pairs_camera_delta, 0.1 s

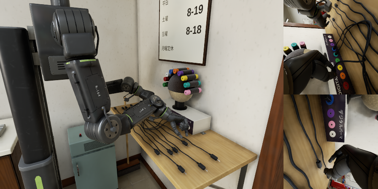R 196 189 734, 35 87 -35, 86 -16 48, 10, tips 13 23 104, 13 55 105, 5 36 62, -9 34 55, -18 33 50. L 66 60 972, 43 52 74, -80 -16 58, 2, tips 13 -28 105, 14 -49 106, 5 -38 53, -8 -35 47, -18 -35 43. Base. Camera 444, -2 -96 -29

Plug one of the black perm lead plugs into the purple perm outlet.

R: position x=+0 y=+1 z=+0 rotation rx=+0.1 ry=+0.1 rz=+0.1 grip=-1 thumb thumb_x=+0 thumb_y=-1 thumb_z=+0 index index_x=+0 index_y=+0 index_z=+0 middle middle_x=+0 middle_y=+0 middle_z=+0 ring ring_x=+0 ring_y=+0 ring_z=+0 little little_x=+1 little_y=+0 little_z=-1 | L: position x=+13 y=+23 z=-13 rotation rx=-0.2 ry=+10.5 rz=+3.7 grip=-2 thumb thumb_x=+2 thumb_y=-12 thumb_z=-3 index index_x=+1 index_y=+11 index_z=-4 middle middle_x=+0 middle_y=+1 middle_z=+1 ring ring_x=+0 ring_y=+0 ring_z=+0 little little_x=+0 little_y=+0 little_z=+0 | base forward=+0 left=+0 turn_left=+0.0
